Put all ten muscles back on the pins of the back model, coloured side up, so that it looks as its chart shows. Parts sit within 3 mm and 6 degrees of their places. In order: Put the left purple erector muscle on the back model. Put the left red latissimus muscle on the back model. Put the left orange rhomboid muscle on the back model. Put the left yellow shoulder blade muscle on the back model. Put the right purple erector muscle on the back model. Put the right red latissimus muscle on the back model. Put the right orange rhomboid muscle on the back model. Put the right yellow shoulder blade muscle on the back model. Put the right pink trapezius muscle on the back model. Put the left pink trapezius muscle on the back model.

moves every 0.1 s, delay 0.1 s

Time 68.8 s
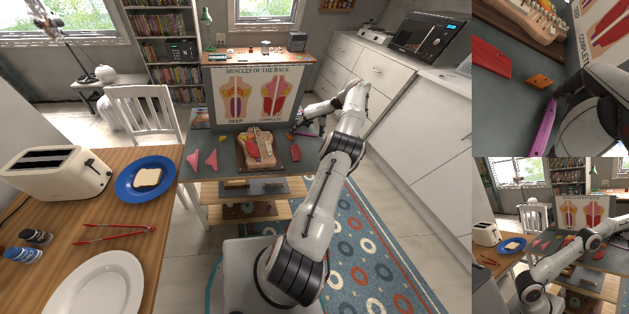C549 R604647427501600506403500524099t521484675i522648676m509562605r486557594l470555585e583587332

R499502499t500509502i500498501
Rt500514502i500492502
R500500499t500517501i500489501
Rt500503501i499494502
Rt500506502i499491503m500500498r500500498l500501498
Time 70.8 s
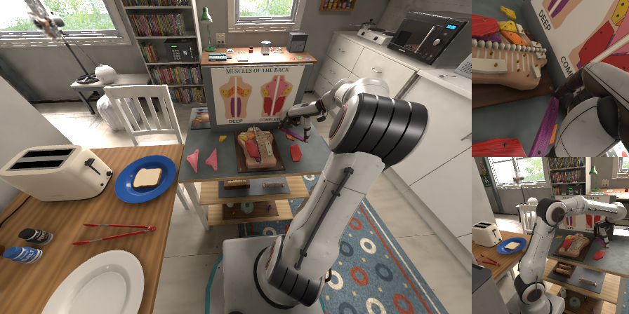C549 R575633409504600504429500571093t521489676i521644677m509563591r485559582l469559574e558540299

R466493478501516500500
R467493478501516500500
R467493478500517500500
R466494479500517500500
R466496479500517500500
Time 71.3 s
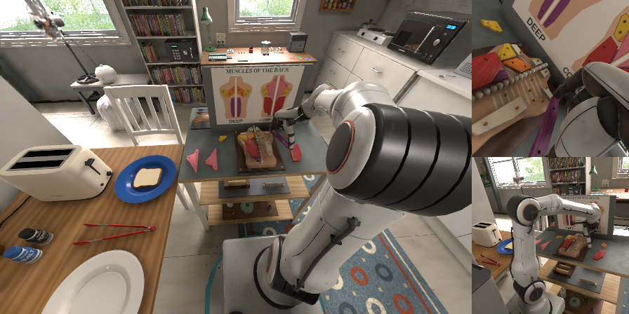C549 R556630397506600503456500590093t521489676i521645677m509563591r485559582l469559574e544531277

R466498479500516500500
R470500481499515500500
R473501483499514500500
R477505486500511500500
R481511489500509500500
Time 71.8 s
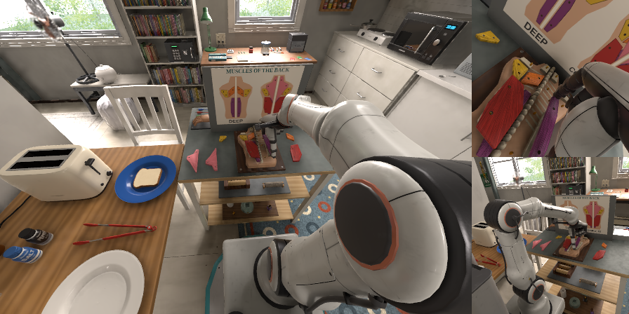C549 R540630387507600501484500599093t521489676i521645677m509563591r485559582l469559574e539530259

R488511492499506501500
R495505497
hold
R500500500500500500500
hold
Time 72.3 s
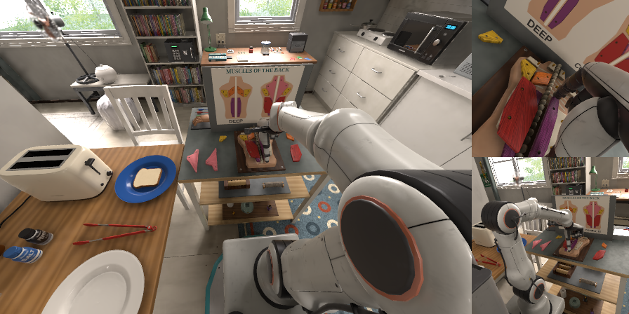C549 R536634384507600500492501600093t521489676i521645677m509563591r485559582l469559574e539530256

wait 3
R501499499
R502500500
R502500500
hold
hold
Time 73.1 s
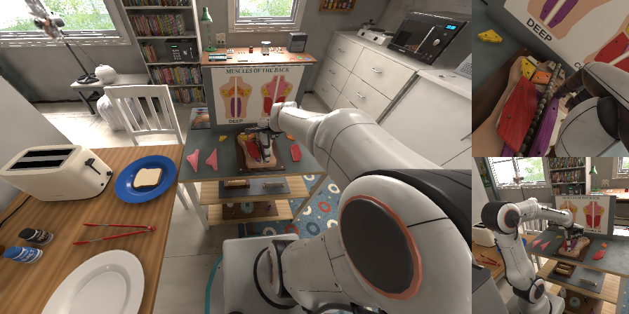C549 R536634384507600500492501600093t521489676i521645677m509563591r485559582l469559574e539530256

hold
R500500499
R500502499
R500503499
R500504500
R500505500
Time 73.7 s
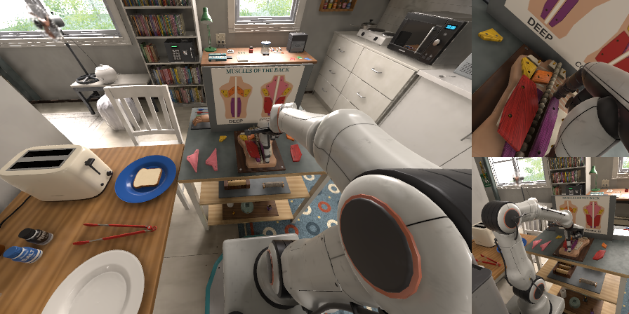C549 R536635384507600500492501600093t521489676i521644677m509563591r485559582l469559574e539530256

R500505499
R500504499501500500500
R501504500
Rt499509502i501492502m500501500r500501499
hold
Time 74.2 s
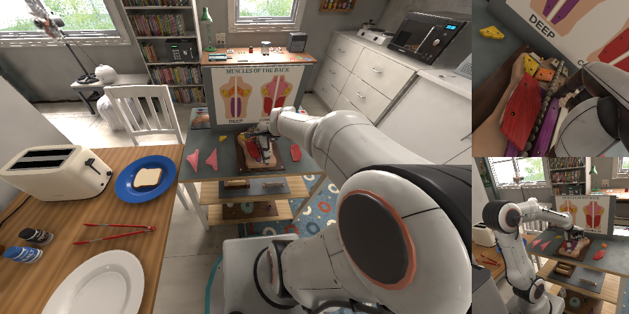C549 R536637384507600501492500600093t521489676i521644677m509563591r485559582l469559574e539530257

hold
R500500499
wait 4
Rt500505501i500495501
R500499500t500501500i500499500
Rt500499500i500501500
R500498500t500498500i500501500
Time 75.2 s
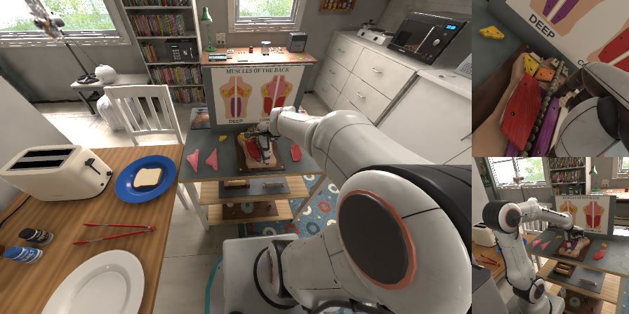C549 R536637384507600500492500600094t521489676i522646677m509563591r486560582l469559574e539530257

R501492499t500498500i500502500
R504486500t500498500
R517484502500501501500t500497499i500504499m500499504r500499502l500499502
R531487504t501504501i500491502m500498514r500497512l501497511
R543495505500500502500i500498501l501497510
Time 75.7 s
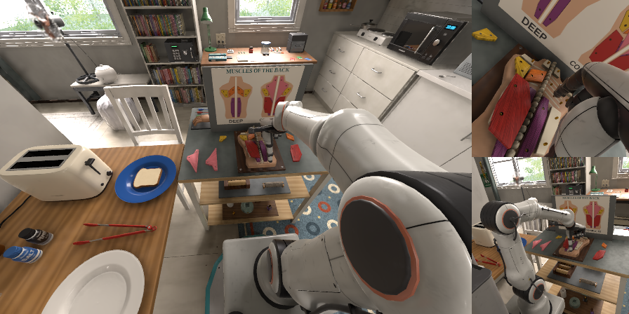C549 R541632385506600501492500600099t521485675i522649676m509563594r486559583l469558575e539530256

R548504506500500503500t501511502i500495501m500500506r500499506l501499505
R550510506t500505500i499501499m500501502r500500502l500500502
R551513506500501501500t500501500
R549515506500501501500t500503501i500499500m500500498r500501498l501500498
R545517505500500501500t500499500i500505498m500500501r500500501l501500500
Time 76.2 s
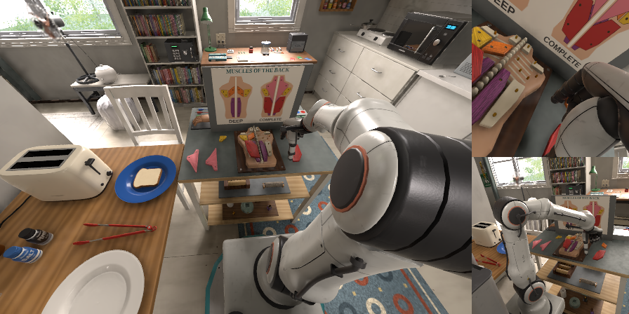C549 R567636389501600500493500600083t521493677i521634680m509562605r486557593l469555585e540530265

R535519503500500501500t500504500i500505499m500499500r500500499l501500499
R523518502t500505500i500504499m500500496r500501497l500501497
R511511501m500500495r500500496l501500496
Rt500496499i500505498m500500502r500500502l500500502
Ri500504498r500500503l500500503
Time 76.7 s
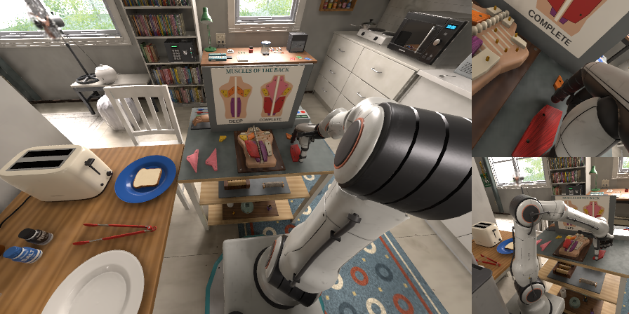C549 R580644390499600500493500600078t522500678i522636680m509562600r486557589l470556581e547531276

Rr500500503l500500503
Rr500500502
hold
R499499499
Ri500499500
R499499500
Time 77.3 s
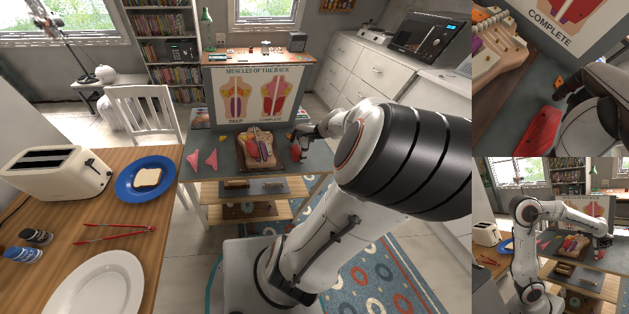C549 R580644390500600500493500600085t521494676i522640678m509562605r486557594l470556584e546531276

hold
hold
hold
R500502499
R499505499
R499507500
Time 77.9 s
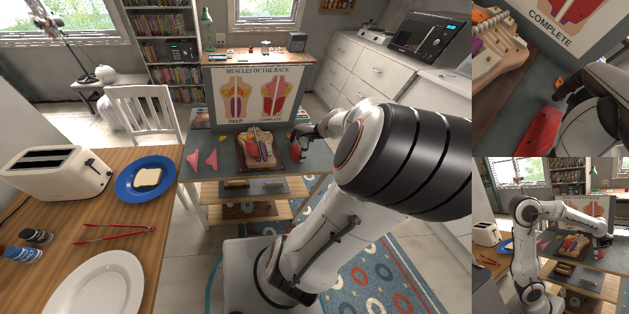C549 R580644390500600501493499600085t521494676i522639678m509562605r486557594l470556584e546531276

R500508500499500500500
R500506499
Rt500504500i500496500
R500500499t500509500i500491500
R500501500t500513500i500487500
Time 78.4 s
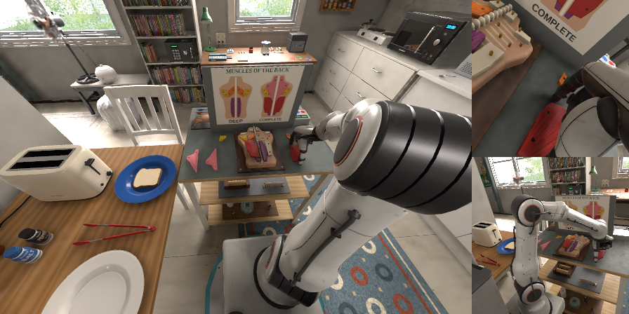C549 R580647390500600499493501600083t522495676i522637678m509562605r486557594l470556584e547532278

Rt500513500i500487500
R500501499t500502501i500497501
Rt500505501i500494501m500500497r500500497l500500498
Rt500506501i500492501m500499495r500500496l501500496
Rr500500496
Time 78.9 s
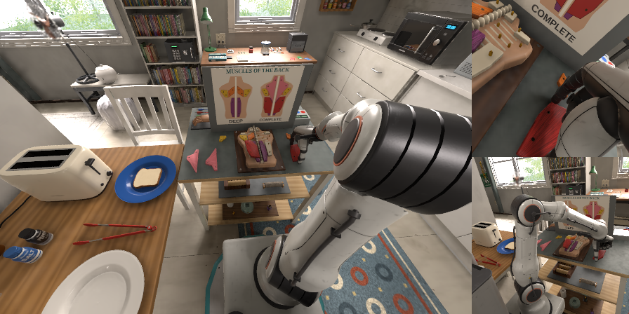C549 R580647391500600500493500600073t522502677i521632678m509562603r486557592l470556583e547532278

Rm500500495r500500496l501501496
Rm500500495r500500496l501501496
hold
Rm500500496r500501496l500501497
R500497499
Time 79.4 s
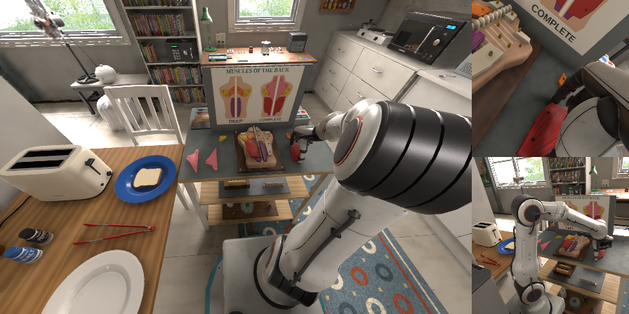C549 R580647391500600500493500600073t522502677i521631678m509561596r486557587l470557577e547532278

R499489499500501500500m500501497r499501497l500501498
R497480499500505500500m500502498r499501498l500501498
R495475499500511500500
R494477499500515500500m500501499r500502498
R493483499499516500500
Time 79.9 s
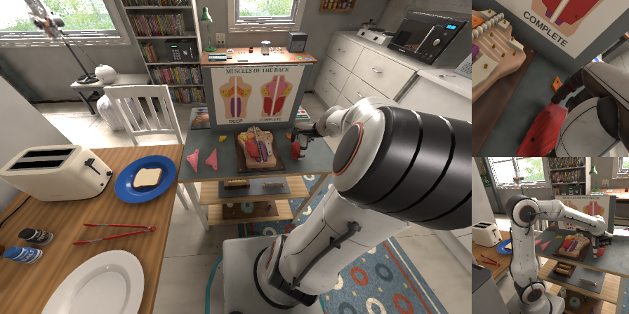C549 R578639390499600500504500600074t522502677i521631678m509563592r486559582l469559574e543530271

R492488499499516499500
R492491499500516499500
R493493499500516500500
R492494499500517500500
R492494499500517499500
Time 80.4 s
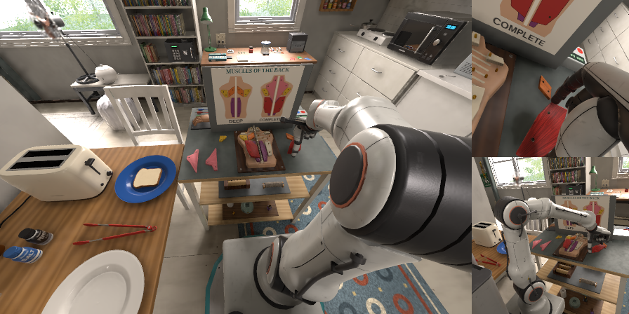C549 R575634390499600500535501594074t522502677i521631678m509563592r486560581l469559574e540530265

R492495499499517499500
R492496499499518500500
R492496499500519500500
R492496499500518499500
R492496499499518499500
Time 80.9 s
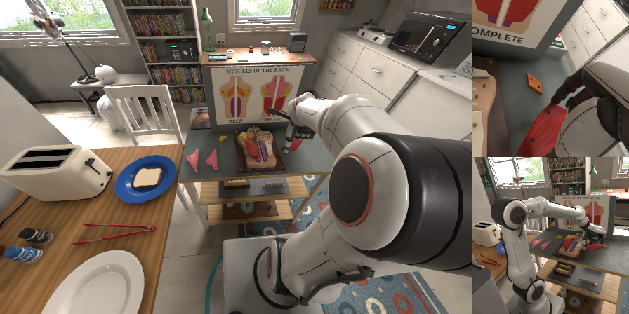C549 R571631389499600500563500578074t522502677i521631678m509563592r486560581l469559574e540530265

R491497499499518500500
R491499499499518500500
R492499499499519500500
R492499499498518500500t499507500i501493501
R492499499498518500500
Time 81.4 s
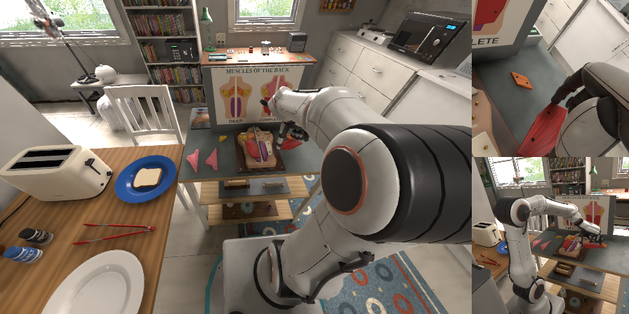C549 R566630389500600501588500548074t522502677i521631678m509563592r486560581l469559574e539530271

R491499499499518500500
R491500498499518501500
R492500498499518501500
R492500499499518500500
R492500498498518500500
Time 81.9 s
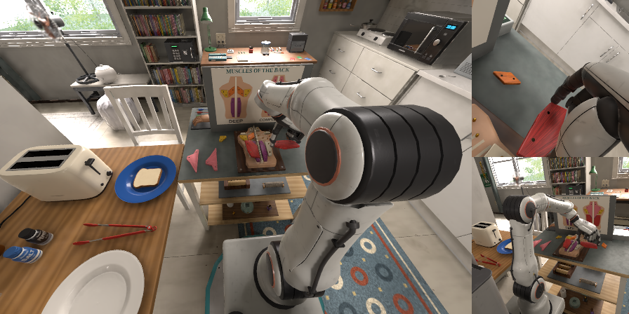C549 R562629389500600501598500519074t521502676i522631678m509563592r486560581l469559574e538532279

R491500498498518501500
R492500499499518501500
R492500499499518501500
R492501498499518501500
R491500498499518501500
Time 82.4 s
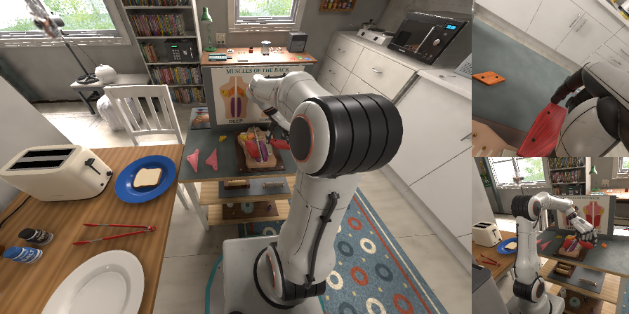C549 R557629388500600501599500484074t521502676i522631678m509563592r486560581l469559574e536534290

R492500499499518500500
R492500499499519500500
R492501498499519501500
R492500498499518501500t501507501
R493500499499518501500
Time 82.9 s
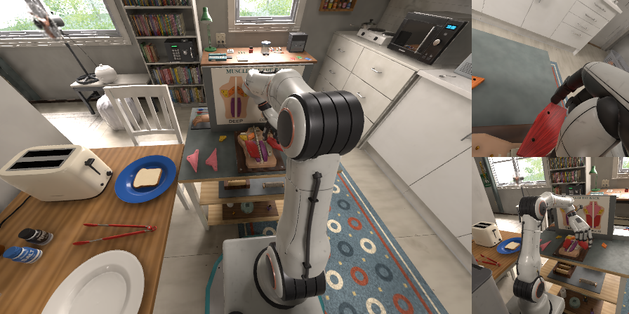C549 R552629388500600500585500447074t521502676i522631678m509563592r486560581l469559574e534540302

R493500499500518501500
R492500499500518501500
R492499498499518501500
R493500499499518501500
R493500499500518501500
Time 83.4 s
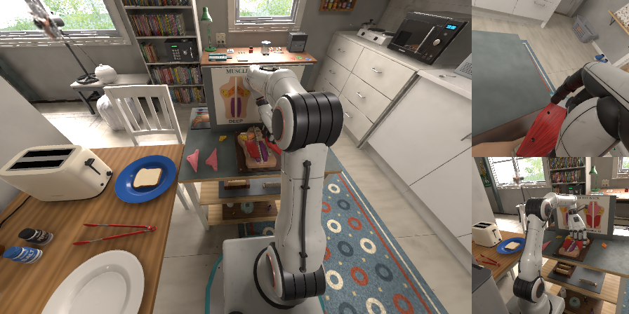C549 R548629387500600500564500423074t521502677i522631678m509563592r486560581l469559574e534543309

R493500498500518501500
R493500498500518501500
R492501499500518501500
R492501499500518501500
R493503499500517501500
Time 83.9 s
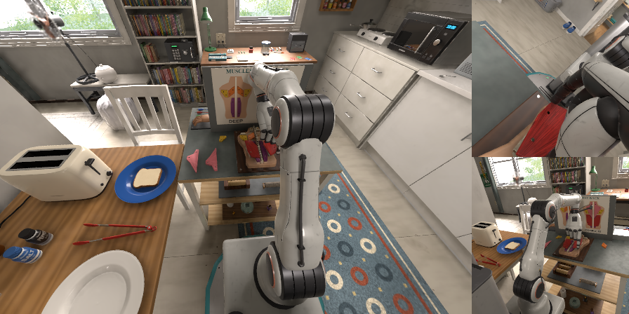C549 R544629387500600500533500406074t522502677i522631678m509563592r486560581l469559574e536547315

R495504499500516500500
R497503499500510500500
R499500499500503501500
hold
hold
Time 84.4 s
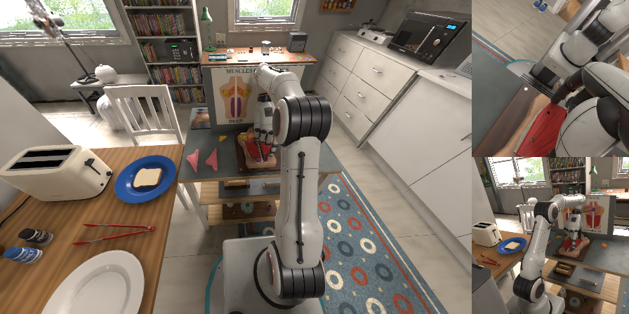C549 R541631387500600499511499401074t522502677i522631678m509563592r486560581l469559574e537550318

hold
hold
R501500499
R501500498
hold
hold
